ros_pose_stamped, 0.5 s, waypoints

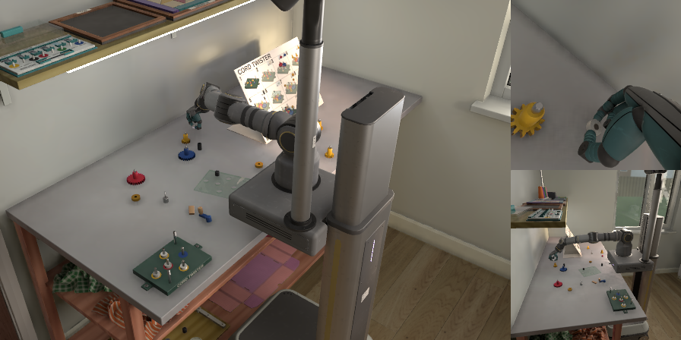R 669 -194 25, -1 2 -100, 97 -24 -2, 8, tips 14 24 90, 15 52 92, 5 36 60. Base. Camera -664 1147 1110, 50 -65 -57, -79 -61 0
pose: {position: {x: 0.6687, y: -0.1945, z: 0.0246}, orientation: {x: -0.788, y: -0.615, z: 0.000, w: 0.011}}
gripper: {position: 0.0079}
thumb: {thumb_x: 0.0145, thumb_y: 0.0237, thumb_z: 0.0902}
index: {index_x: 0.0148, index_y: 0.0519, index_z: 0.0917}
middle: {middle_x: 0.0054, middle_y: 0.0365, middle_z: 0.0598}
base: {forward: 0.0000, left: 0.0000, turn_left: 0.000}

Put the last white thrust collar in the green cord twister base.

pose: {position: {x: 0.5607, y: -0.0571, z: 0.0621}, orientation: {x: -0.572, y: -0.816, z: -0.044, w: 0.074}}
gripper: {position: 0.0062}
thumb: {thumb_x: 0.0144, thumb_y: 0.0245, thumb_z: 0.0897}
index: {index_x: 0.0148, index_y: 0.0498, index_z: 0.0909}
middle: {middle_x: 0.0054, middle_y: 0.0364, middle_z: 0.0601}
